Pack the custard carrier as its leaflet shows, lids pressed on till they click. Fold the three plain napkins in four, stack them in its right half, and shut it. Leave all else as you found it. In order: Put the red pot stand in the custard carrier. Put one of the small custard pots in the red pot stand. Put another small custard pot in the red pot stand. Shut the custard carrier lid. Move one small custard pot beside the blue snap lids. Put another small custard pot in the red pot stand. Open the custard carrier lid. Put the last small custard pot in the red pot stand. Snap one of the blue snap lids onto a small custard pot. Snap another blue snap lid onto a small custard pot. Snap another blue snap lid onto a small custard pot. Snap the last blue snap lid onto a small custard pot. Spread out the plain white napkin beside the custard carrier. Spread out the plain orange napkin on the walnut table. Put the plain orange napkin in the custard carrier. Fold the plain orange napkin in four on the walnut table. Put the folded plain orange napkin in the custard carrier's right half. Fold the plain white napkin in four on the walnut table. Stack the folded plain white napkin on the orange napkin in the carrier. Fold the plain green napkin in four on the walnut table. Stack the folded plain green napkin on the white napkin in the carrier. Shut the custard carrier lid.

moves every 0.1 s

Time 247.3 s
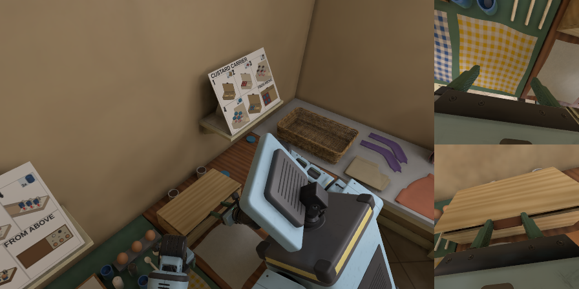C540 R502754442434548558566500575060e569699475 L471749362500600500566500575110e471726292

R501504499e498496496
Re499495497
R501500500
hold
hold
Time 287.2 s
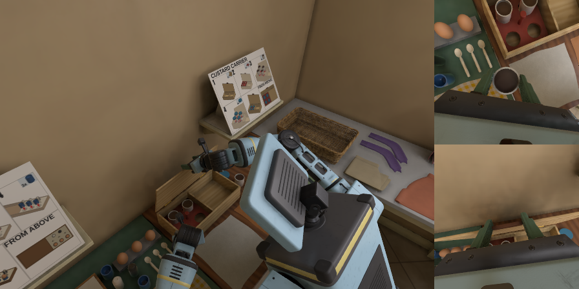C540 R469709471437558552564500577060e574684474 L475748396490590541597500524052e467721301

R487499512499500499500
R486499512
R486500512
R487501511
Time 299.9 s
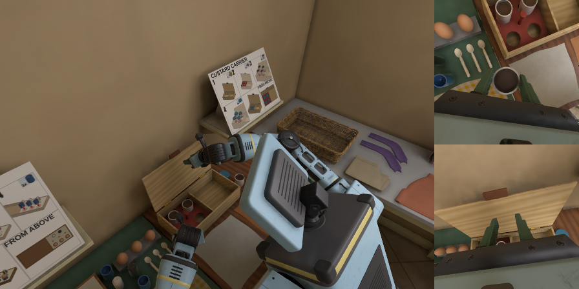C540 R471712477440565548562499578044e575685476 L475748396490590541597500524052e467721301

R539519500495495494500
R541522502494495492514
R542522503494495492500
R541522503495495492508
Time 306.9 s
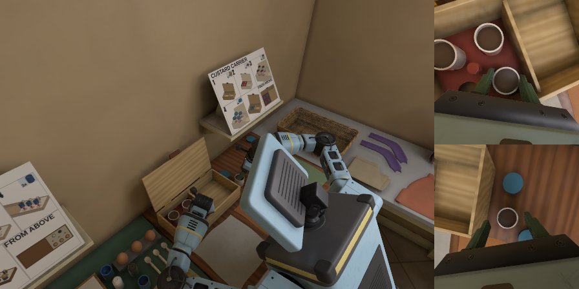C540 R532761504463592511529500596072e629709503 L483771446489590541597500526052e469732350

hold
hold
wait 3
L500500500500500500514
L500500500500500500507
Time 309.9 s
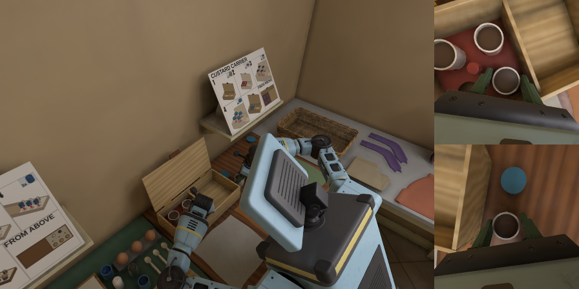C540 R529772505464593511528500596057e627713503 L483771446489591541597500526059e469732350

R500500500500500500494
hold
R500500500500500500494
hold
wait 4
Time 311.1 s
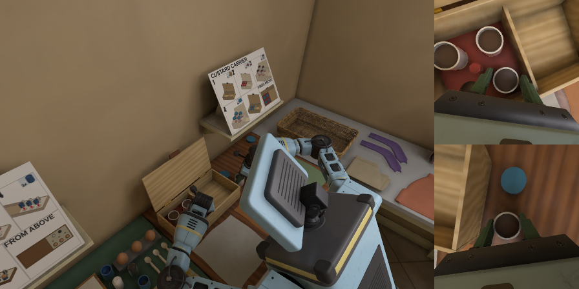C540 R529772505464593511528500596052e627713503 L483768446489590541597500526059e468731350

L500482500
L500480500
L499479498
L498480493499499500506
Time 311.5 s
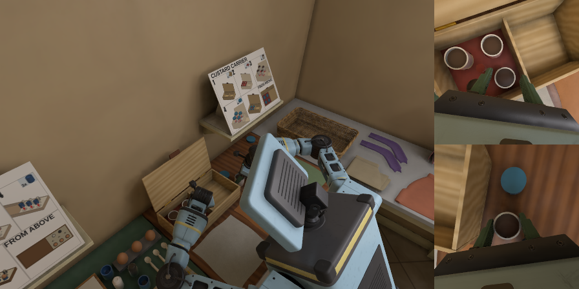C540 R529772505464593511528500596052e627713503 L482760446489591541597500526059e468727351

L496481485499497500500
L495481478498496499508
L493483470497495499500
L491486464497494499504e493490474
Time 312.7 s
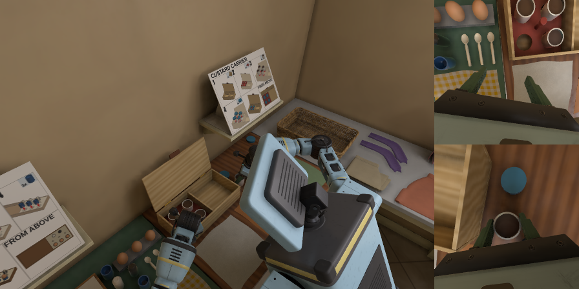C540 R529772505464593511528500596052e627713503 L471748397486596524586499552088e464720314

L490501457496493498500e507494462
L491500458496493498500
L492500463497494498500
L493501470497495499500
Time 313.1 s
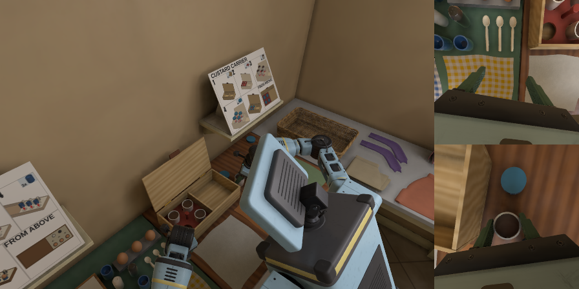C540 R529772505464593511528500596052e627714503 L468748380487597519580500560088e468719298

L495501479498496499500
L497500487499498499503
L499500493
hold
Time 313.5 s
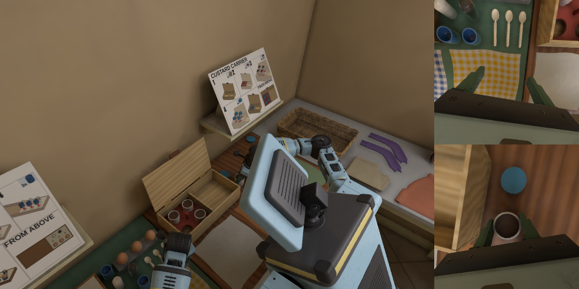C540 R529772505464593511528500596052e627713503 L467749374487598517578500562091e470718292

hold
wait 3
R500498500
R501496499
R502491499
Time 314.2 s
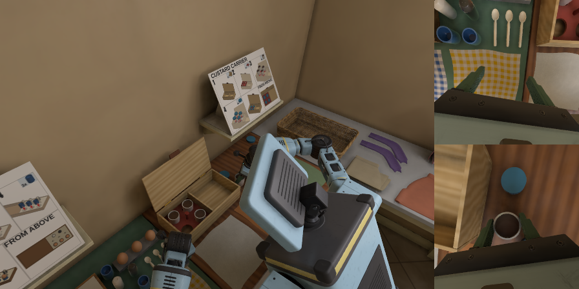C540 R530771505464593511528500596052e627713503 L467749375487598517578500562091e470718292

R502488499
R502484498
R503481497
R504478495
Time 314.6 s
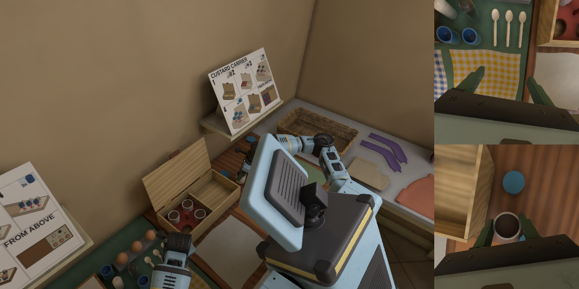C540 R531764504464593511528500596052e628711503 L467749375487598517578500562091e470718292

R503476493e502487499
R502476491
R500476489
R498478486500499500500
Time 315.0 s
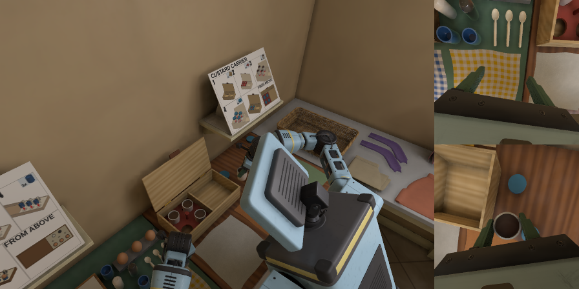C540 R531753500464593511528500596052e629706503 L467749375487598517578500562091e470717292

R494478483
R490483479500499500500
R486486477500498500500
R482490475499497500500
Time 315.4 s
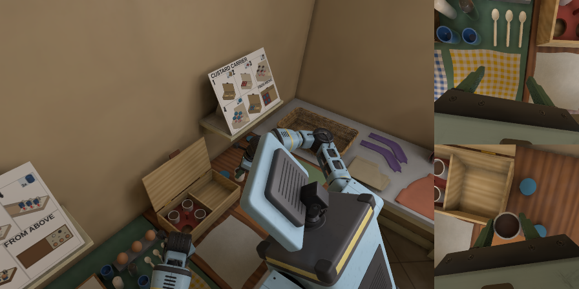C540 R526746490463592510525500597052e624702502 L467749375487598517578500562091e470717292

R478493474e475492496
R475497472500498500500e471491494
R474498471500497500500
R473498471500497500500
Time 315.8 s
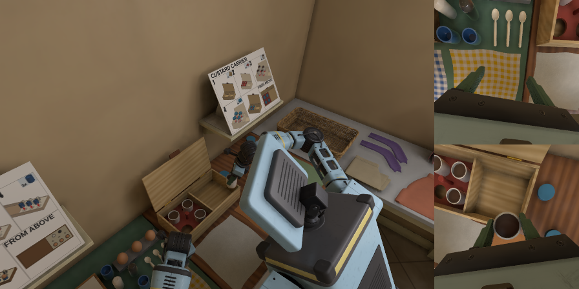C540 R515745477463593508521500598052e611699500 L467749375487598517578500562091e470718292

R473497472500497501500
R473498471500497501500
R473499470500497500500
R473499471500498500500e467494484
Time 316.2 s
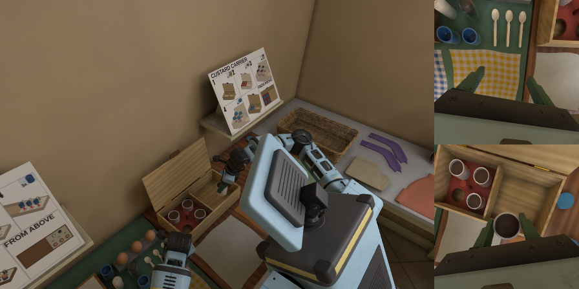C540 R503744464463593506517500599052e596698495 L467749375487598517578500562091e470718292

R473498471500498501500
R473498471500497501500
R474499471500497500500 L500500500
R474499473500498500500
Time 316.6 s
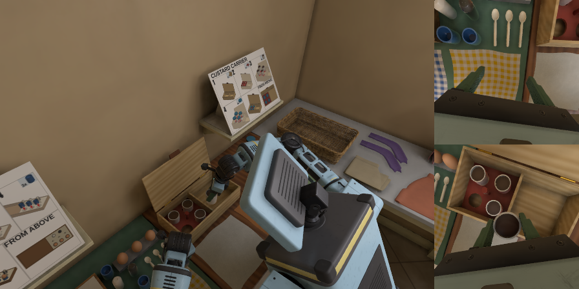C540 R492744451463593505513500599052e583697486 L467749375487598517578500562091e470718292

R474500474500498500500
R475501475500498501500
R476501476
R476501478500499500500
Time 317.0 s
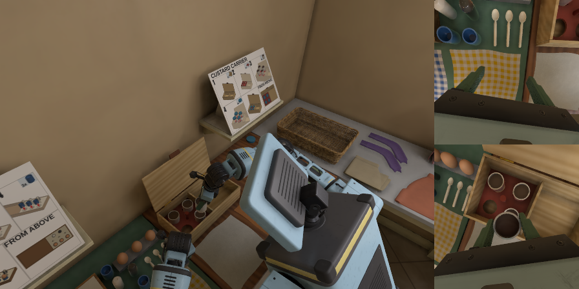C540 R481745440462593504511501599052e571698477 L467748375487598517578500562091e470718292

R477502479500499500500
R478504480
R479506482501499501500
R482508484
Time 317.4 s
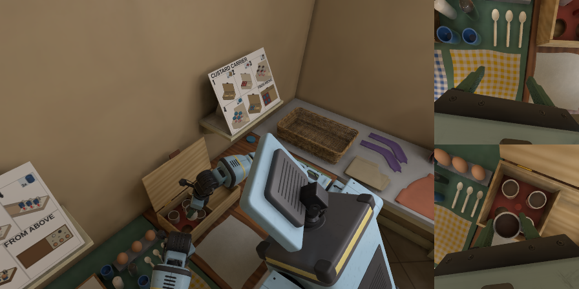C540 R472747433462593504510500600052e562699466 L467748375487598517578500562091e470718292

R485511487
R489514491
R492517493
R495517495
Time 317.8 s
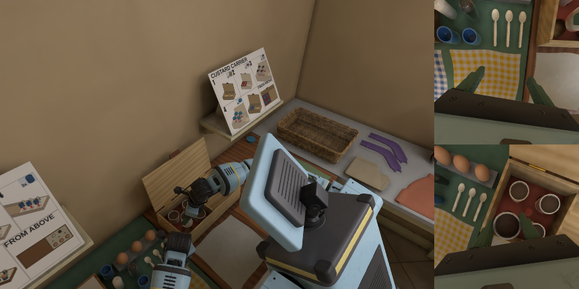C540 R466754428462592504510500600052e558703460 L467749375487598517578500562091e470718292

R498517498
R499515499
R499512499
R500508499
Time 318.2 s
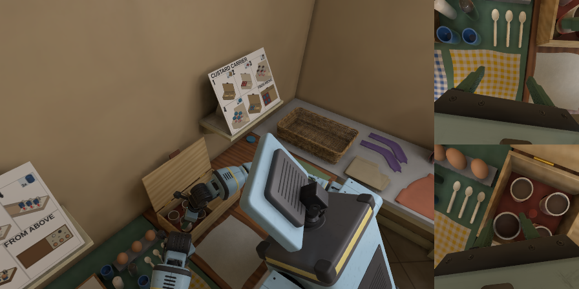C540 R466760427462592504510500600052e557707460 L467749375487598517578500562091e470718292

R500505500
R500502500
hold
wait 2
R501500500
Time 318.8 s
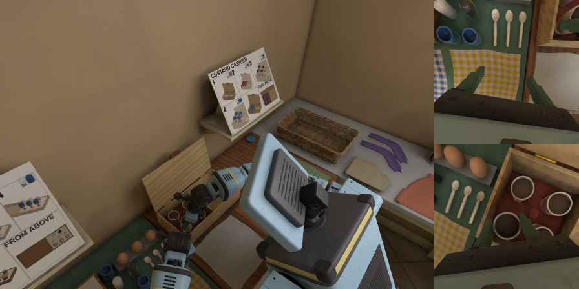C540 R466761427462592504510500600052e557708460 L467749375487598517578500562091e470718292

R501502499
R501503499
R501504499
R500505499
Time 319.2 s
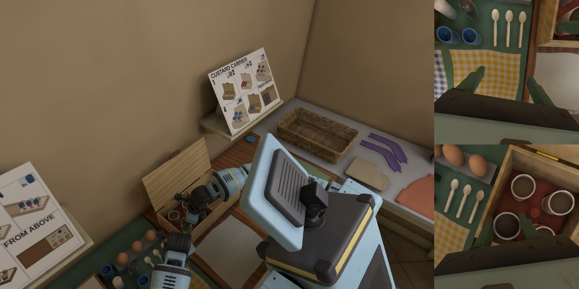C540 R466763427462592504510500600052e557708460 L467749375487598517578500562091e470718292

R500505499
R500505500
R501505500
R501505500
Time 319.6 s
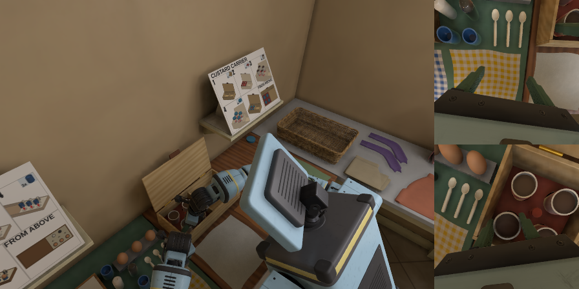C540 R466765427462592504510500600052e556710460 L467749375487598517578500562091e470718292

R500505500
R500505500
R500505500
R500505500
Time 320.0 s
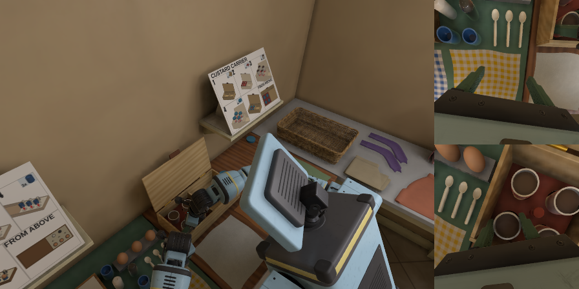C540 R466768427462592504510500600052e556711460 L467749375487598517578500562091e470718292

R500505500
R500505500
R500505500
R501504500
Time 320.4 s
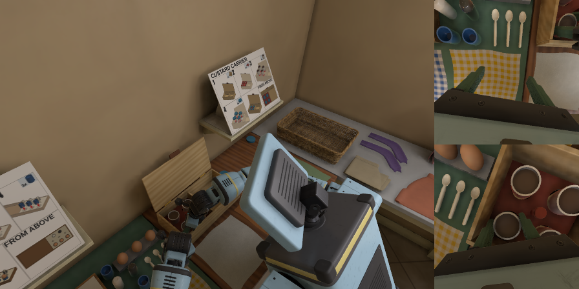C540 R466770427462592504510500600052e556712460 L467749375487598517578500562091e470718292

R501504500
R500504500
R500500500
hold
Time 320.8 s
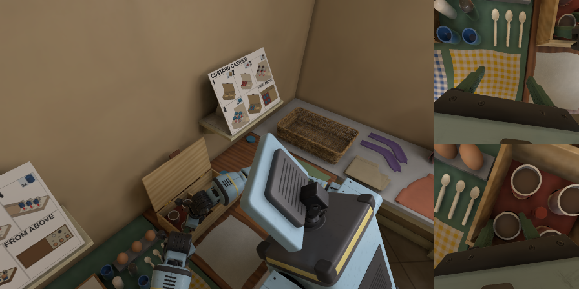C540 R466770427462592504510500600052e556712460 L467749375487598517578500562091e470718292

hold
hold
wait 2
R500500500500500500514
R500500500500500500507
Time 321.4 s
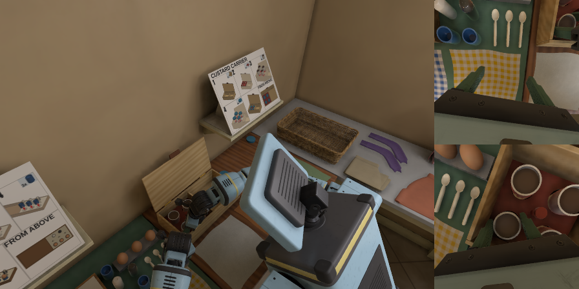C540 R466770427462592504510500600056e556712460 L467749375487598517578500562091e470718292

hold
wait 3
R500498500
R500494500
R500489500
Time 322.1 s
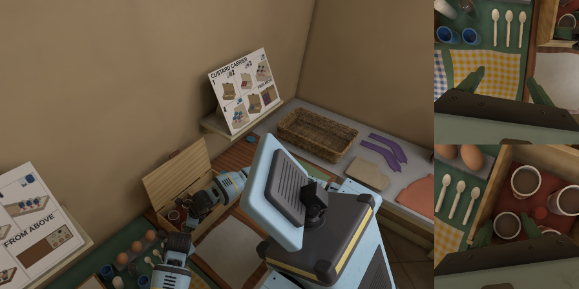C540 R466769427462592504510500600059e556712460 L467749375487598517578500562091e470718292

R500486500
R500482500
R501479501
R503479504
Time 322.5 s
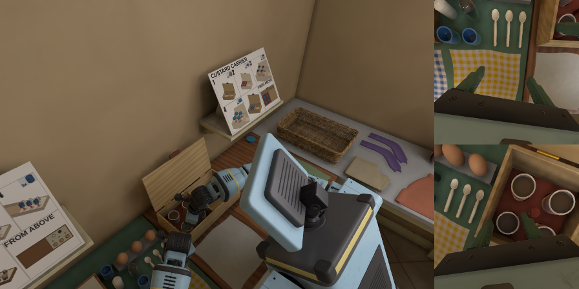C540 R466761427462592504510500600059e557708460 L467749375487598517578500562091e470718292

R507480507499500500507
R515483512499501499500
R523485519500502499508
R530487525500503499500
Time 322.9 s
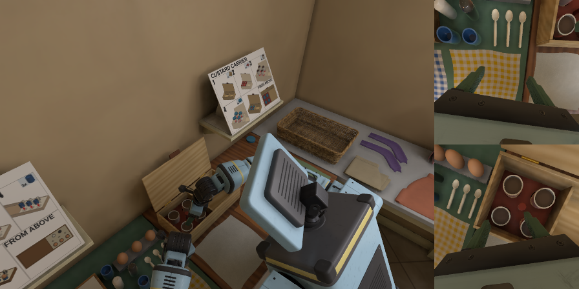C540 R473754432462593504511500599074e562703467 L467749375487598517578500562091e470718292

R534489529500503499505
R536491531500503500500
R537494532500504499500
R537496532500504499500
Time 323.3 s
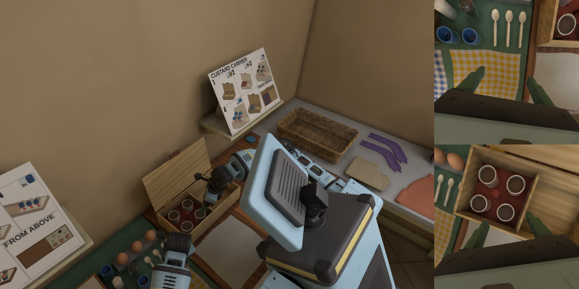C540 R486750444463593506515500599079e576700482 L467749375487598517578500562091e470718292

R536499533499503499500
R536501534499503500500
R536502534500504500500e541499523
R536501534500504499500
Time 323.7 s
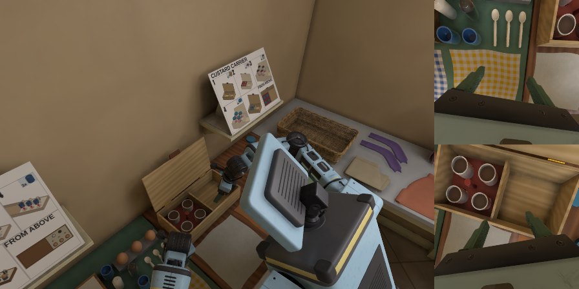C540 R504749461463593508522501598079e593700493 L467748375487598517578500562091e470718292

R535501533500503499500
R535502533500503499500
R536502534500503499500
R536502534500504500500
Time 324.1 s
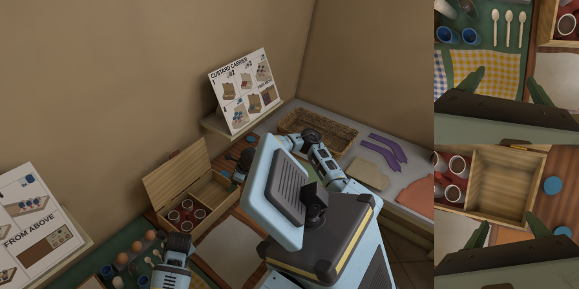C540 R520750476464593509526500596079e612702500 L467749375487598517578500562091e470718292

R535502533500504500500e543503507
R534502533500503499500e540502504
R533504532500503499500e537505502
R529509528500503500500
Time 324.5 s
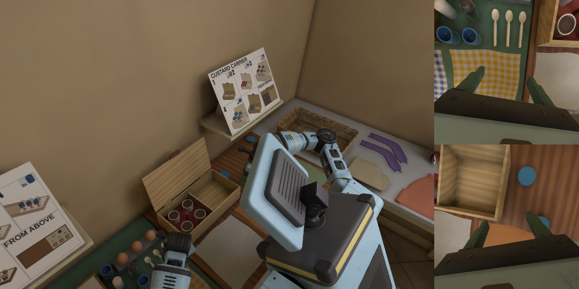C540 R535751491465593511531500595079e630704503 L467748375487598517578500562091e470718292

R526513525500503500500
R522518522500503500500
R519522519500503500500
R518524518500503500500
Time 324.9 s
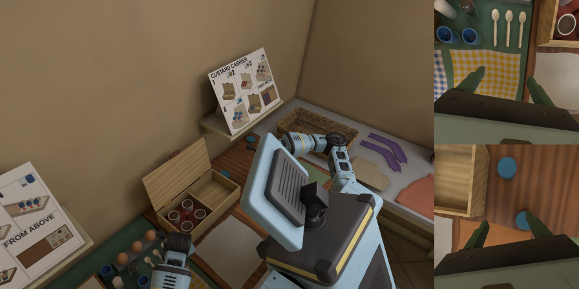C540 R545759501465593513535501593079e642709502 L467748375487598517578500562091e470717292

R518524517
R515521515500502500500
R513518513500502499500
R509512510501502499500
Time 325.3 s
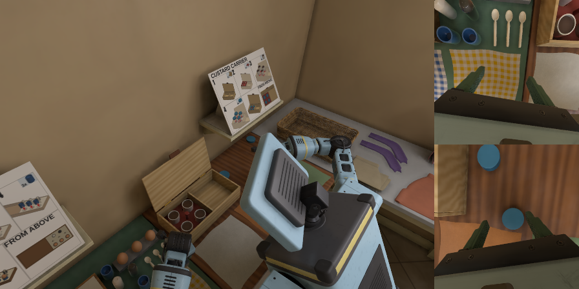C540 R551767507465593513538501592079e648713501 L467748375487598517578500562091e470717292

R505508505
R502504502
R501501501
hold
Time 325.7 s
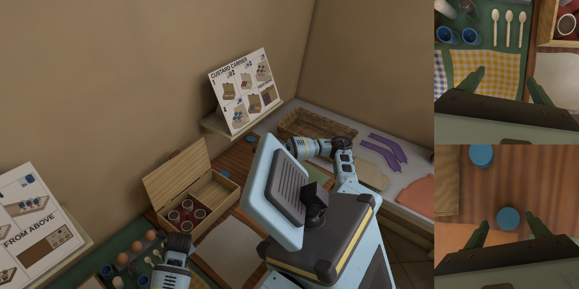C540 R553770509466593515539500592079e650714501 L467748375487598517578500562091e470717292

hold
R500503500
R499506501500500501497
R498511501
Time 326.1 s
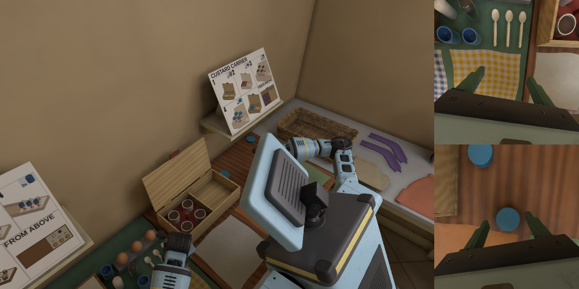C540 R553772510465593515539500592076e650714501 L467748375487598517578500562091e470717292

R498515501
R497516501e497502501
R498514501e497500501
R499510501
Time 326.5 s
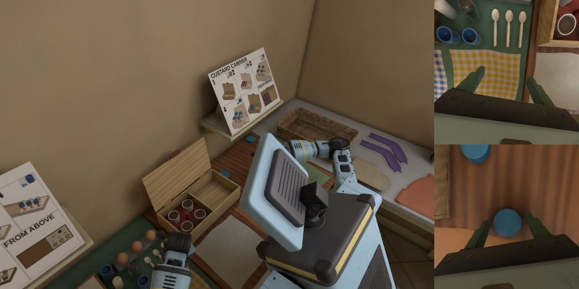C540 R552779510466593515539500592076e648715501 L467749375487598517578500562091e470718292

R499507500
R499505500
R500503500
hold
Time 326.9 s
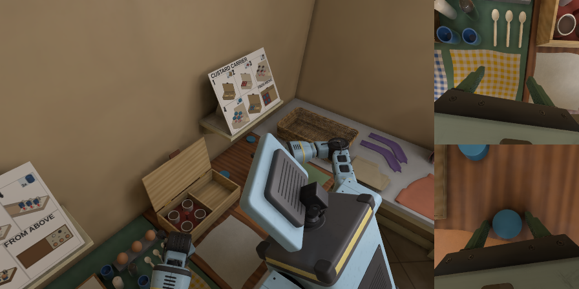C540 R552781510465593515539500592076e648716501 L467748375487598517578500562091e470718292

R500501500
hold
hold
R500500500500500500460
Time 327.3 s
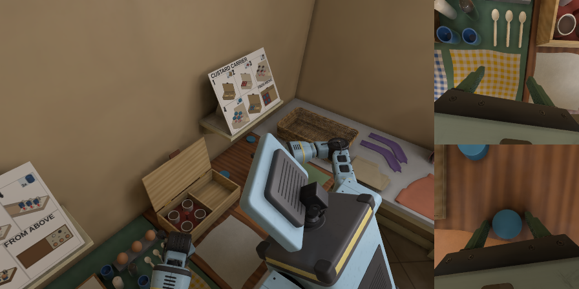C540 R552781510465593515539500592076e648716501 L467748375487598517578500562091e470718292

R500500500500500500460
R500500500500500500460
R500500500500500500460
R500500500500500500490
R500500500500500500490
R500500500500500500490
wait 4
R500497500
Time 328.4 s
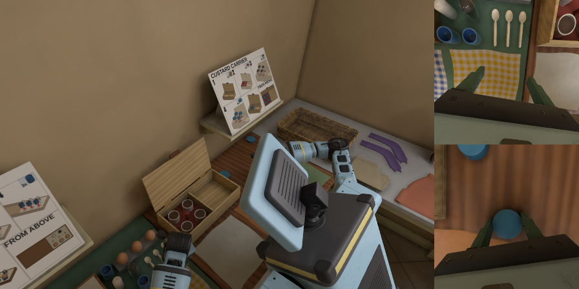C540 R552781510465593515539500592059e648716501 L467748375487598517578500562091e470718292

R500494500
R500491500
R500487500
R499482498
